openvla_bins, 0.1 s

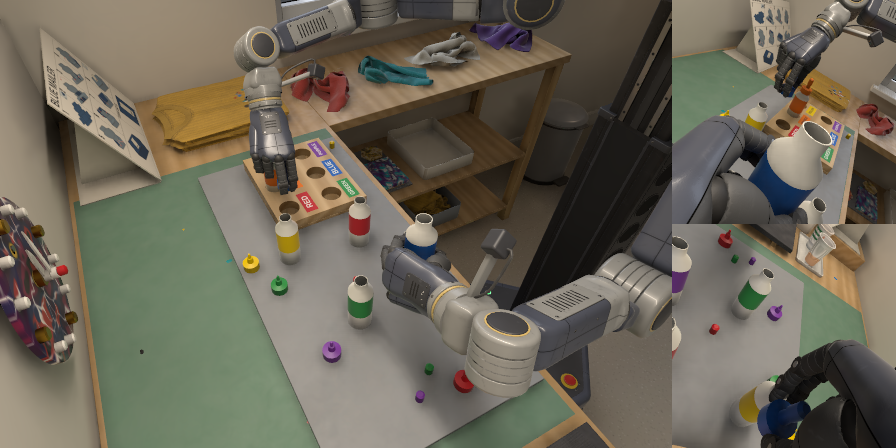R -97 -84 867, 1 70 71, 23 69 -69, 24, tips 15 27 124, 24 66 125, 6 66 125, -10 41 57, -22 41 52. L 126 37 675, 30 -25 92, 94 24 -24, 19, tips 16 -28 124, 24 -61 125, 6 -63 125, -10 -43 56, -22 -42 51. Base. Camera 731, -1 -70 -71

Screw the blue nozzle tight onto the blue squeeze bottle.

142 120 118 128 116 117 24 128 128 128 128 128 128 128 128 128 128 128 128 128 128 128 125 118 143 130 129 129 10 128 128 128 128 128 128 128 128 128 128 128 128 128 128 128 128 128 128
